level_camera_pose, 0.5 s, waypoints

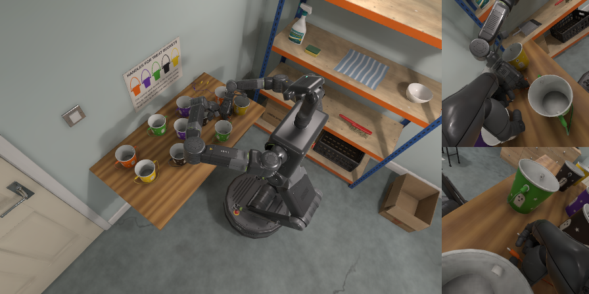R 141 1341 1049, 18 98 -3, -47 6 -88, 11, tips 18 28 107, 17 65 108, 7 44 74, -10 40 66, -21 39 60. L 36 1181 925, 4 100 -3, -60 0 -80, 11, tips 17 -29 106, 17 -66 108, 6 -43 74, -10 -40 66, -21 -40 59. Base. Camera 2143, 6 85 52, 100 -7 0
R535835512518598497453506412011t500500500i500500500m500500500r500500500l500500500 L509795481504600497440500420011t500500500i500500500m500500500r500500500l500500500 B500500500

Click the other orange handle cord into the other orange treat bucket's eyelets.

R535836512518598497453506412012l500500499 Li500501500
